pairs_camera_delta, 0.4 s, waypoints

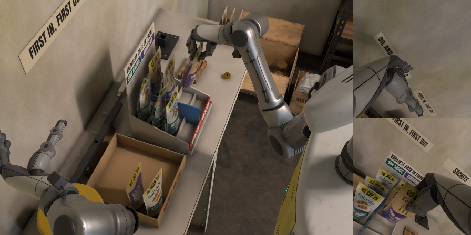R 57 -201 1408, -31 49 82, -89 -46 -7, 2, tips 16 34 135, 25 52 135, 6 53 136, -11 52 132. L -274 24 805, -9 -80 59, 97 -21 -14, 104, tips 9 10 133, 25 -112 135, 7 -113 135, -11 -113 131. Base. Camera 1294, 0 -61 -79

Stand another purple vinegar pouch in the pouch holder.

R: position x=+0 y=+27 z=+32 rotation rx=+0.5 ry=-0.7 rz=+0.6 grip=-2 thumb thumb_x=+1 thumb_y=+10 thumb_z=-3 index index_x=-1 index_y=-5 index_z=-2 middle middle_x=+0 middle_y=-3 middle_z=-2 ring ring_x=+0 ring_y=+0 ring_z=+0 | L: position x=+0 y=+0 z=+0 rotation rx=+0.1 ry=+0.0 rz=+0.0 | base forward=+0 left=+0 turn_left=+0.0
